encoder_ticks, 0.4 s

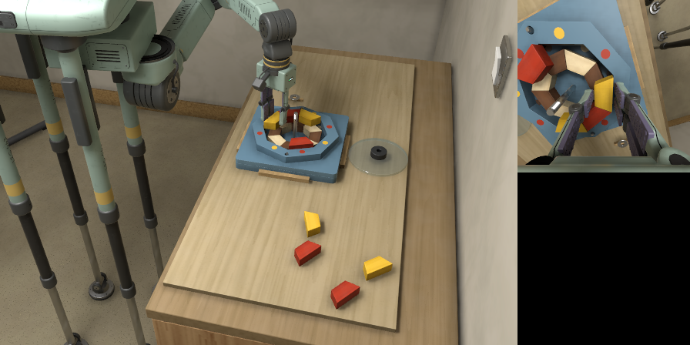R joints -79 106 67 135 62 94 61, 527 37 944, 0 0 -100, -86 50 1, 35. Torso joints 615. Base. Camera 616 -1156 1771, -8 76 -65, 99 11 0
1144,3259,2809,3580,2753,3121,2736,35,615,0,0,2048

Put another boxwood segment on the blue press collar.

1154,3271,2795,3571,2736,3125,2724,36,615,0,0,2048
